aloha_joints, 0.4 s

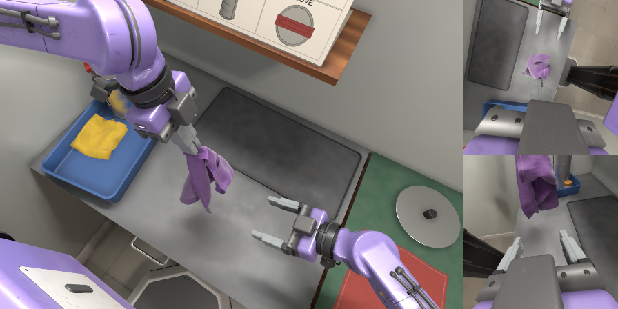R joints 76 66 77 116 -25 -45 -77, 396 -84 200, -8 88 -47, 100 9 0, 75. L joints 115 56 87 128 -39 -90 18, 378 90 385, 5 -34 -94, -99 -15 0, 2. Torso joints 829. Base. Camera 219 -79 798, 40 22 -89, 55 -84 4
[2.004, 0.975, 1.511, 2.230, -0.679, -1.566, 0.306, 0.02, 1.326, 1.159, 1.340, 2.028, -0.434, -0.785, -1.339, 0.80, 0.829, 0.000, 0.000, 0.000]

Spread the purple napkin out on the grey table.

[1.928, 0.984, 1.453, 2.274, -0.827, -1.468, 0.272, 0.00, 1.365, 1.147, 1.346, 2.068, -0.440, -0.756, -1.295, 0.80, 0.829, 0.000, 0.000, 0.000]
